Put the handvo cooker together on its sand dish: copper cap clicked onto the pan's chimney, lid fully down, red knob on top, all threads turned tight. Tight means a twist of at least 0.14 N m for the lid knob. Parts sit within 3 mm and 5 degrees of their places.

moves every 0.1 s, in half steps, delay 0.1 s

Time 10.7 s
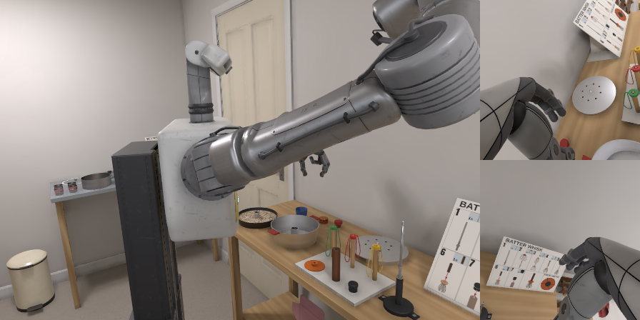C512 R607515431500600500600500510104t509490633i525612635m507613635r489613631e558496351 L568588571501600500402501521049t513482634i526416635m507416635r489457572e467560617

L455598493500514500500
L455598493500514500500
L455596493500512500500
L455596493502512500500
L458592494502512500500
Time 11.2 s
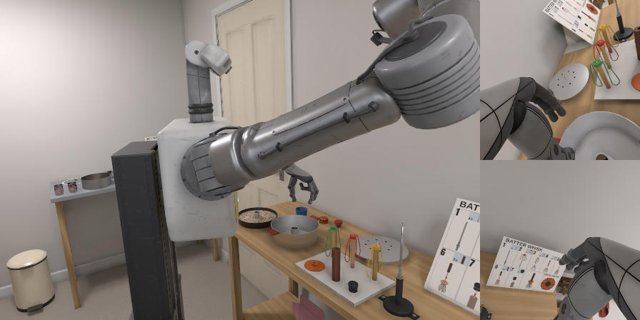C512 R607515431500600500600500510104t509490633i525612635m507613635r489613631e558496351 L556616570500600500406500534049t513482634i526416635m507416635r489457572e450574610

L466580495500510500500e467534475
L478562497500508500500e479530479
L488534496e492518489
hold
L498498498500500500500
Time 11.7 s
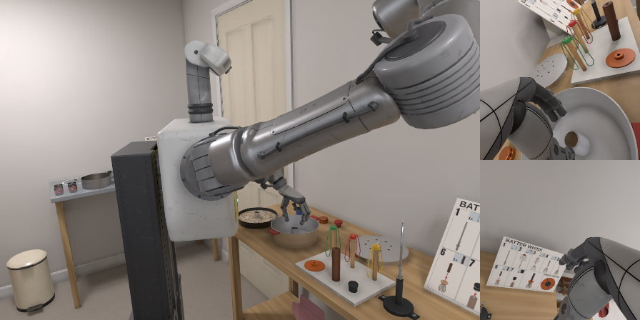C512 R607515431500600500600500510104t509490633i525612635m507613635r489613631e558496351 L549635569500600500409500541049t513482634i526416635m507416635r489457572e442582604

hold
L498502500t500498500i500502500m500502500
L499520504t501495500i500505500m500505500
L499540506
L499548506498500500500t501496500i500505500m500505500
